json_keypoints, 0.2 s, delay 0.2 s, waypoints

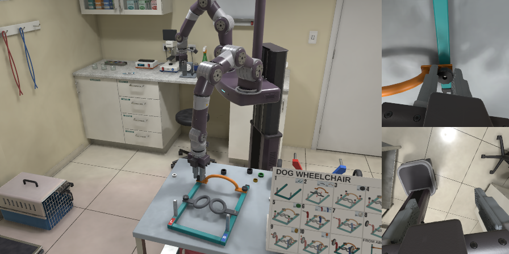R 279 -386 334, 0 0 -100, 0 -100 0, 94. L 369 385 46, -1 0 -100, 64 -77 0, 26. Base. Camera 653 1548 898, -19 -88 -44, -97 22 -2
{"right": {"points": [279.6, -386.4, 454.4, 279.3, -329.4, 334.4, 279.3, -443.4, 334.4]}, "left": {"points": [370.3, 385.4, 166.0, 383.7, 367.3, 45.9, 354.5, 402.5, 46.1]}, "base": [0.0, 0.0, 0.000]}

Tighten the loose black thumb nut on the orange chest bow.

{"right": {"points": [279.0, -386.0, 454.6, 278.9, -329.1, 334.5, 279.0, -443.1, 334.6]}, "left": {"points": [370.3, 384.7, 167.4, 373.5, 375.5, 47.3, 364.6, 393.5, 47.4]}, "base": [0.2, 0.5, 0.000]}
